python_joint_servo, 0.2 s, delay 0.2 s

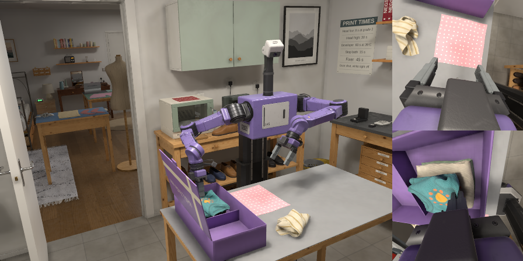R joints 127 118 52 99 -77 -90 102, 359 -618 87, 24 0 -97, -97 -2 -24, 5. L joints 94 7 84 94 -69 -57 11, 415 -195 200, 1 -58 -82, -100 -2 0, 93. Torso joints 813. Base. Camera 1583 -1155 786, -88 38 -27, 41 91 -5
right.servo_j([2.224, 2.055, 0.912, 1.720, -1.337, -1.574, 1.772])
right.gripper.move(0.005)
left.servo_j([1.637, 0.131, 1.461, 1.639, -1.209, -0.997, 0.200])
left.gripper.move(0.093)
torso.move(0.813)
base.move(0.000, 0.000, 0.000)

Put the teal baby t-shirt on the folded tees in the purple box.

right.servo_j([2.210, 2.038, 0.906, 1.712, -1.322, -1.631, 1.804])
left.servo_j([1.638, 0.131, 1.462, 1.638, -1.207, -0.998, 0.199])
torso.move(0.812)
